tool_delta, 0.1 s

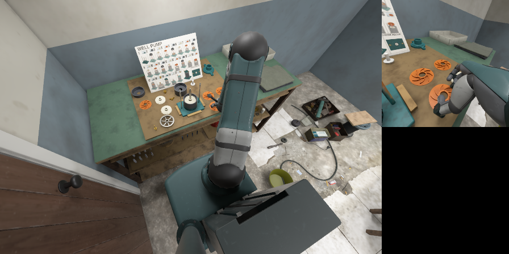R 165 748 628, -37 86 36, 70 0 71, 28, tips 16 17 107, 16 76 108, 6 44 74. Base. Head -24 60. Camera 797, 0 86 50, 100 0 0

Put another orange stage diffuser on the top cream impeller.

R497501504500500500501t500500500i500500500m500500500 B500500500
